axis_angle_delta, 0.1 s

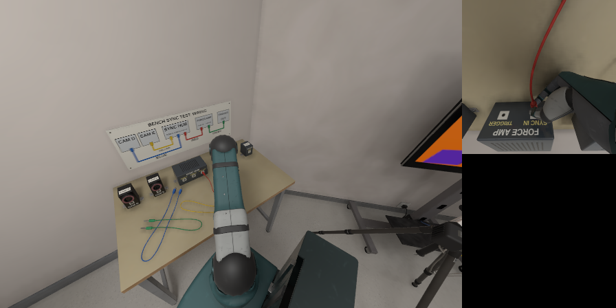R 506 -511 41, 48 -86 -17, 18 28 -94, 2, tips 15 34 124, 16 57 125, 7 45 63. Base. Head -53 39. Camera -9 105 817, 46 -62 -63, -80 -60 0

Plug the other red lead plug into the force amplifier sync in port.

position: 0.5 -0.2 0.0; rotation: 0.11 0.03 0.99 0.3; gripper: 0.0; thumb: 0.0 1.1 -0.3; index: 0.2 -1.2 -0.4; middle: 0.0 0.0 0.1
